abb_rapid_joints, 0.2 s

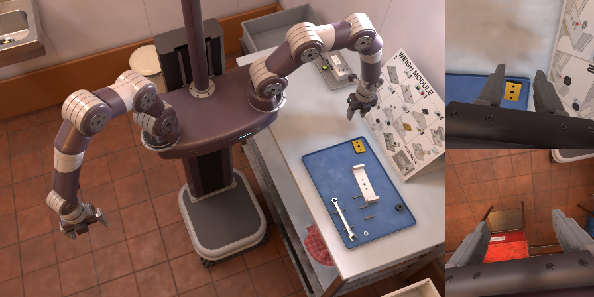R joints 60 13 39 96 0 33 -60, 238 -498 244, 0 0 -100, 0 100 0, 94. L joints 81 40 37 85 -2 18 -89, 118 561 103, -1 -1 -100, 17 99 -1, 44. Torso joints 888. Base. Camera 824 -224 1496, -48 15 -87, 37 93 -4
T_ROB_R: MoveAbsJ [60.1,13.2,38.7,95.5,-0.1,32.6,-60.1], vmax, fine, tool0;
T_ROB_R: g_MoveTo 94.0;
T_ROB_L: MoveAbsJ [80.9,39.8,37.4,85.1,-1.6,18.3,-89.2], vmax, fine, tool0;
T_ROB_L: g_MoveTo 43.9;
Set_torso [887.9];
Set_base [0.0,0.0,0.0];

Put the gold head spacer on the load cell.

T_ROB_R: MoveAbsJ [60.2,13.2,38.7,95.5,0.0,32.7,-60.2], vmax, fine, tool0;
T_ROB_L: MoveAbsJ [72.5,41.9,37.4,83.5,0.2,17.9,-82.6], vmax, fine, tool0;
Set_base [0.2,0.0,0.0];
